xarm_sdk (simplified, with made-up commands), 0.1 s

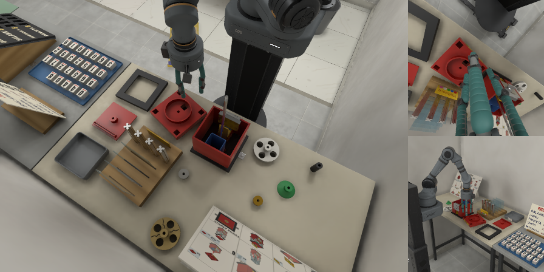R 369 -93 116, -1 1 -100, -97 24 1, 60. Base. Camera 755 191 754, -35 -21 -91, -50 86 -1
arm.set_servo_cartesian([369.1, -93.2, 116.1, 179.3, 0.7, -104.2])
arm.set_gripper_position(395)
base.move(0.0, 0.0, 0.0)

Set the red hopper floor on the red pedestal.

arm.set_servo_cartesian([368.3, -98.1, 89.8, 179.6, 0.0, -105.6])
base.move(0.1, 0.1, 0.0)
